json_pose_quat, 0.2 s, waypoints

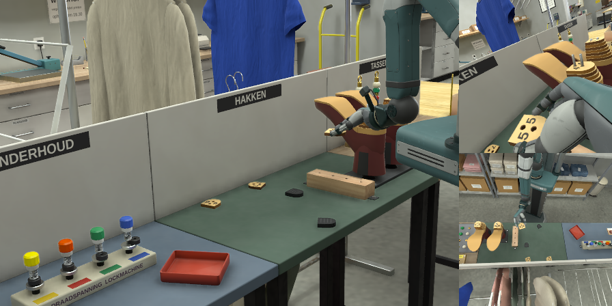R 537 83 1006, 60 63 -50, 72 -69 0, 30, tips 15 15 125, 15 77 126, 6 43 68. Base. Camera -924 1005 1440, 89 -36 -28, -39 -92 -4
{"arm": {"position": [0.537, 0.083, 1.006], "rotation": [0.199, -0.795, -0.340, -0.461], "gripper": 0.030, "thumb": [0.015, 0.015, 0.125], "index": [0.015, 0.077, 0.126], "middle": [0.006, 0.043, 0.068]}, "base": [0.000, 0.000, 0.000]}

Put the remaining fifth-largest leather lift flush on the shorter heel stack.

{"arm": {"position": [0.562, 0.030, 1.028], "rotation": [0.174, -0.812, -0.297, -0.471], "gripper": 0.015, "thumb": [0.015, 0.019, 0.124], "index": [0.015, 0.073, 0.125]}}
